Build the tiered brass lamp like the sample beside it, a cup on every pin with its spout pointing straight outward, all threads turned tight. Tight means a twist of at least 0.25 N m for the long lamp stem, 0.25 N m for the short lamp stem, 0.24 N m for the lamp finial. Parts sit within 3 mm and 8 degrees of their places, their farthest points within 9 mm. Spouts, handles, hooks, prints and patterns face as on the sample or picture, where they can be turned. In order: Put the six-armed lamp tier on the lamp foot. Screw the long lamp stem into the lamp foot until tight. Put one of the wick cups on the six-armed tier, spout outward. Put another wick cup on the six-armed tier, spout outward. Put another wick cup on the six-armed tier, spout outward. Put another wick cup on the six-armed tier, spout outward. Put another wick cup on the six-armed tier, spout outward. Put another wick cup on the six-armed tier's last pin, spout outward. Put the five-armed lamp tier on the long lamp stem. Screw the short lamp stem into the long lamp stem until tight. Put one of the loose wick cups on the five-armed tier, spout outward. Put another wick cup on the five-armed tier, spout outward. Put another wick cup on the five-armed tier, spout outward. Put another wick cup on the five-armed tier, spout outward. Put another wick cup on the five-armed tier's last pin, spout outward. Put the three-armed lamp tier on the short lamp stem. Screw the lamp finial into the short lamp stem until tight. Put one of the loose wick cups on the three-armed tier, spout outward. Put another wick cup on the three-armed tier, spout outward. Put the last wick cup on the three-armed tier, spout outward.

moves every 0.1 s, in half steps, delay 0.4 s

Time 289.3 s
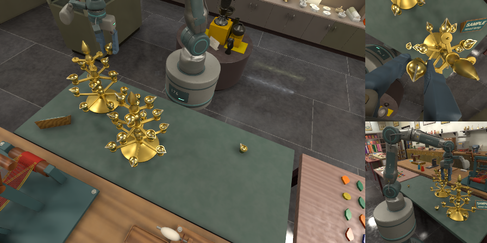C554 R427641442498600500402498521036e513550481

R494504506
hold
hold
hold
hold
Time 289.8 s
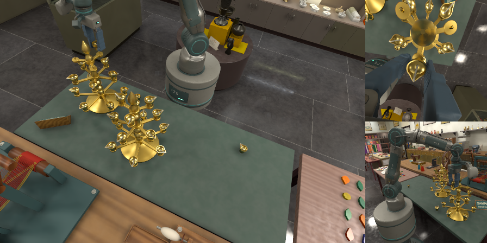C554 R413645453498600501414498551036e502553481

R506498499
hold
hold
hold
R504500500
R506506499502500499500
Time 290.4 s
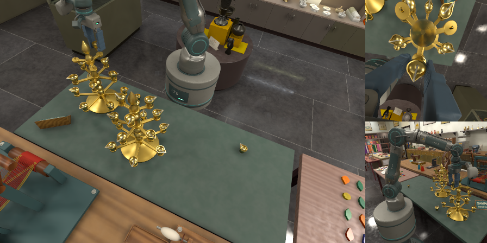C554 R413645453498600501414497550036e501553481

R506508499
R504510500
R503510501
R503512501
R503512501
R503510501
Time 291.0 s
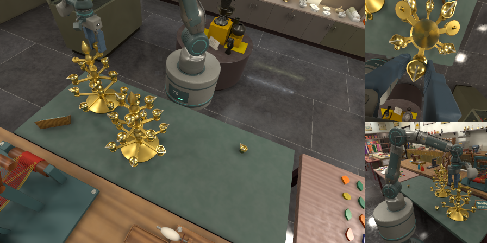C554 R414647452498600502414497550036e501553481

R503506501
hold
hold
R503498501500500500511
hold
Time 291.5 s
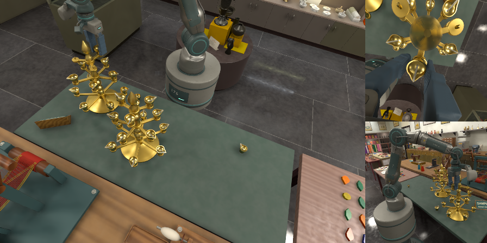C554 R414650452498600502414497550036e500553480

hold
hold
hold
hold
hold
R499496503
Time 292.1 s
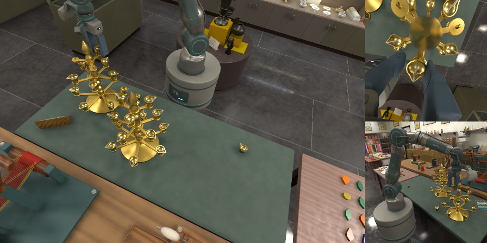C554 R414651452498600502414498550047e500553480

hold
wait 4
R504472502
R504448502500498500503
R511438507501494502500
R522448518501486502500
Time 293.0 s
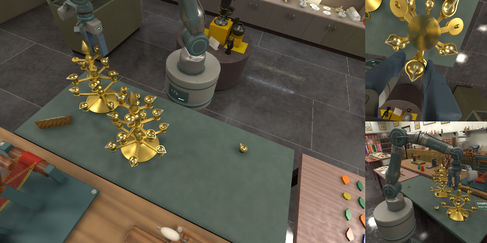C554 R413650453498600502414498550047e500554480

R546470541500468500500
R569494563500452500500
R592512576500434500500
R602522575500420500500
R605532560500410500500
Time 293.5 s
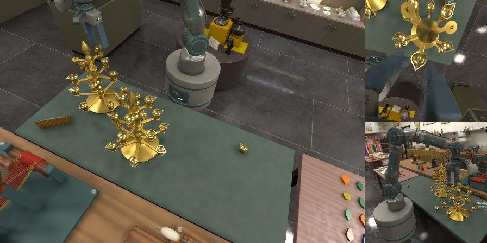C554 R415640454498600502411497546050e504552482

R603542539500406500500
R591554513500404500500
R576564491501402498500
R558572472501402498500
R544576460501404498500
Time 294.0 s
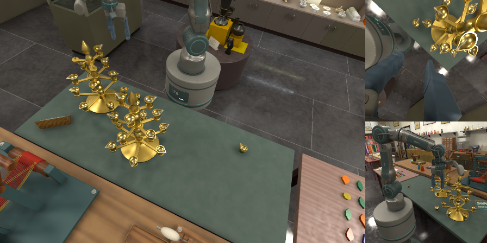C554 R437644471497600500401497486050e527547490

R532578452500404500500
R527580448499404498500
R523586444499404498500
R518592439500404500500
R516598433498406500500
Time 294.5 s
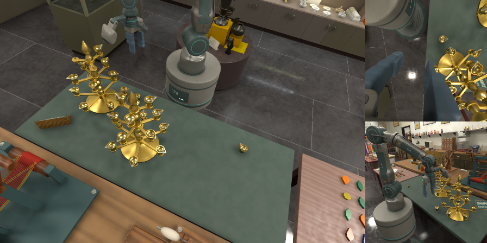C554 R455661468498600498447498415050e534547492

R514602431498410500500
R510604432498420499500
R508600437498434499500
R505582455497454500500
R503560473497472500500
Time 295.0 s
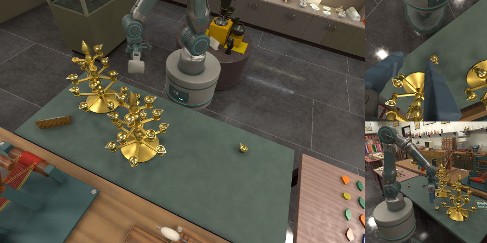C554 R460685453501600499531499405050e516549483

R503530489499488501500
hold
R503498500
hold
hold
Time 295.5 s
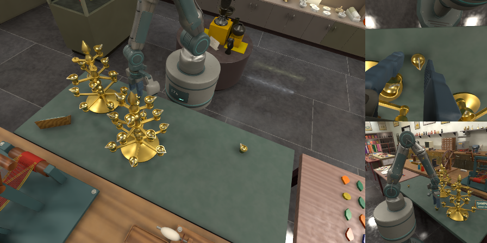C554 R462708439503600500575498434050e496558465

hold
R498510501498500501497
R497526503
R498542504
R500546503500500500492
R500534503
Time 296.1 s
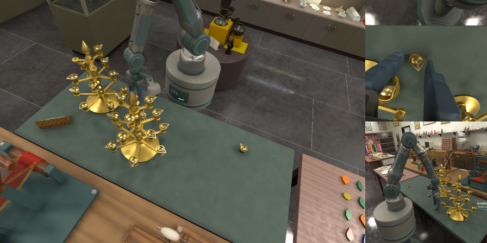C554 R462709439502600499576498435050e495559464

R498518504
R500506503
hold
hold
R501498502500500500488
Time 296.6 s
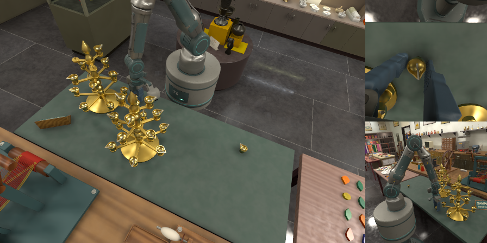C554 R462719439502600499576498435042e487565459

hold
hold
hold
hold
hold
hold
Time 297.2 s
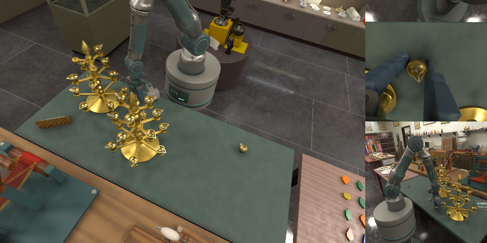C554 R461720440502600499576498435042e486566459

hold
R503474500500498500500
R503446500500496500500
R503414500500492500500
R503394500500488500500
R503382500500482500500
R501378502500478500500
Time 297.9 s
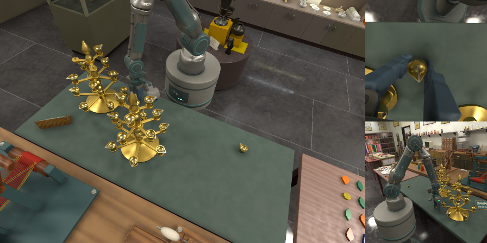C554 R461717440502600499577498436033e487565459

R499376498500474500500
R497374499502472499500
R496376498502468499500
R495376498502466499500
R491376495500466500500
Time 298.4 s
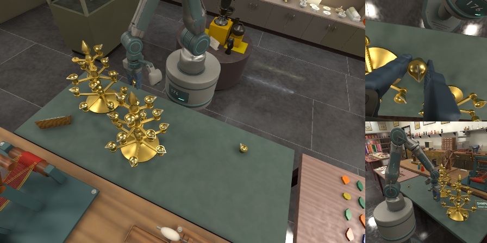C554 R461689440502600499585498447033e508552474

R485380495500466500500
R477400492500470500500
R466424488502476500500
R447456477502478500500
R427478468500478500500
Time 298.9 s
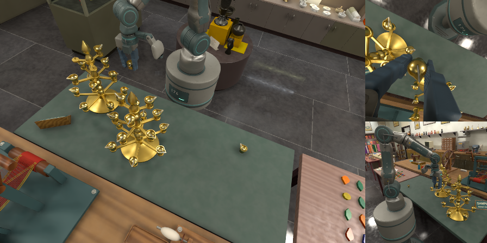C554 R459658439502600499596498473033e525547486

R407486460500476500500
R399482457500476500500
R401484458500478502500
R413492462498480502500
R441508475498486502500
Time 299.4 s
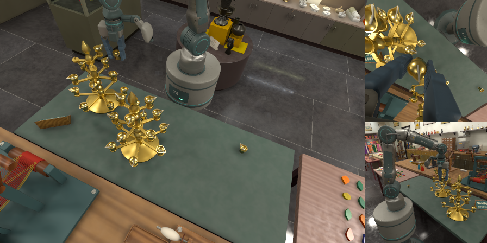C554 R446644433503600501600497495033e521548483

R469520485500492502500
R491516495
hold
hold
hold
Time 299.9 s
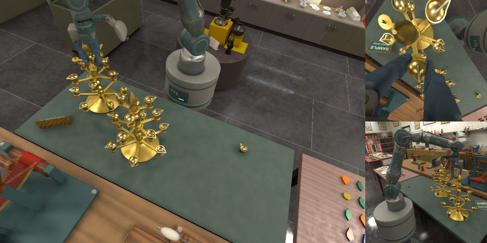C554 R424644424504600501599496512033e501554472

R500502500
R500508500
R502510500
R504510501
R504510501
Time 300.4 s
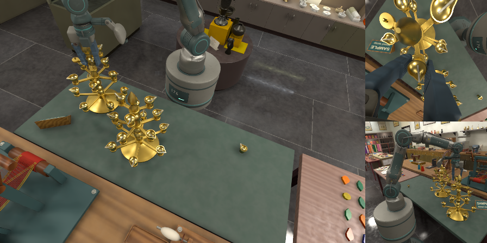C554 R423645424503600501599497513033e500555471

R502512500
R502512500
R504510501
R504506501
hold
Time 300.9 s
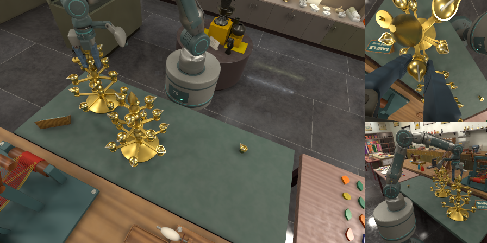C554 R423649423503600501599497513033e499556470

hold
R502498500500500500511
hold
R506498501
hold
R506498503
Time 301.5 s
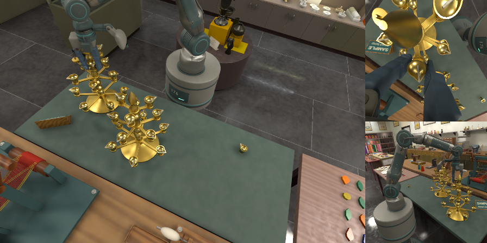C554 R423651423503600501599497513033e498556470

hold
R504496501
hold
hold
hold
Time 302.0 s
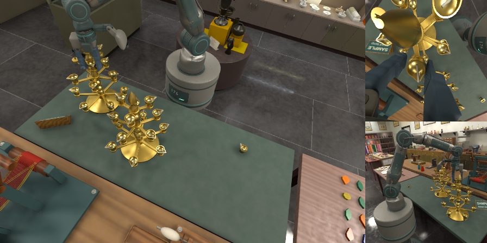C554 R423651423503600501599497513044e499556470

R504472503
R506448501500500500506
R514436498
R527444493
R559464484500496500500
R592486474500492500500
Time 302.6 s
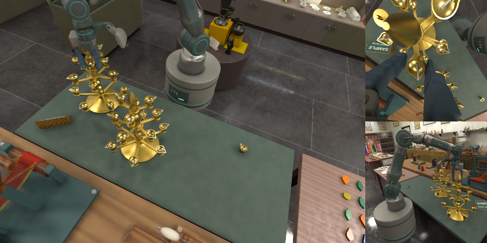C554 R423648423503600501599497513044e499556470

R616504468500492500500
R623514465500492500500
R624522463500490498500
R625524463498490498500
R626524463498490498500
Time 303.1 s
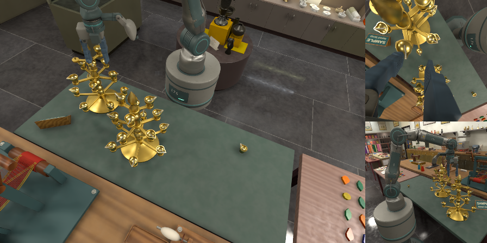C554 R437639419502600502599497516050e508552473

R627522463498490498500
R625520463499488498500
R624520463499488498500
R625522463499488498500
R627522464499488497500
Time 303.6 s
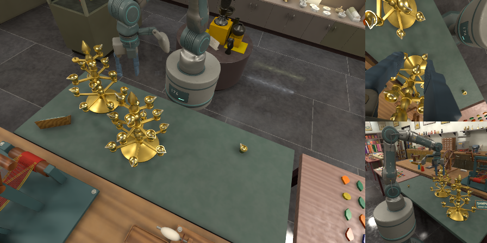C554 R469645409502600502597498525050e523548478

R626522464499490497500
R624524464499490497500
R624526461499490497500
R624528464499490497500
R624532463499490497500
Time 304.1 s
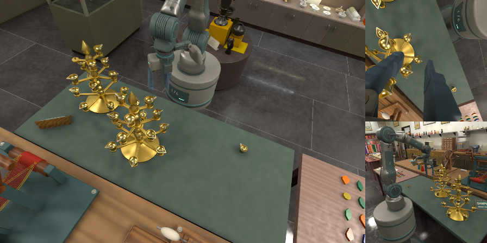C554 R501650400501600502594498535050e530548481

R621536464499492497500
R619540463499494497500
R618544466499496497500
R617550466
R615556466499498497500
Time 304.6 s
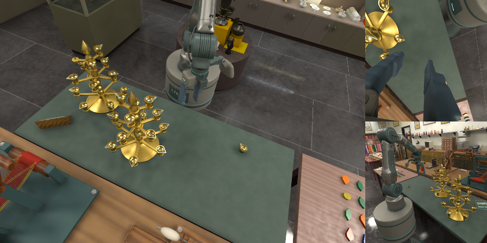C554 R533658390501600502590498543050e533548474

R611562466
R608564468
R606568469
R603574470
R599580470497502496500
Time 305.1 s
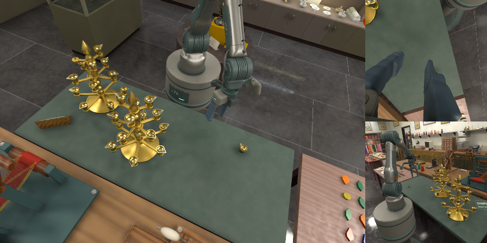C554 R563671381501600502589498545050e542553458

R596582470
R592584473499502497500
R582584474
R560574483
R537556489
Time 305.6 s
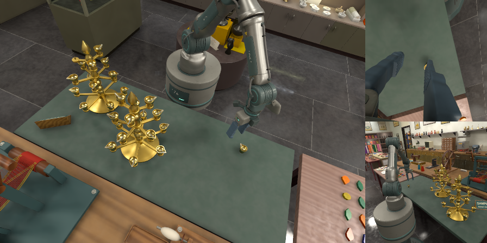C554 R589691373501600502589498545050e556564440

R515530496
hold
hold
R499498502
hold
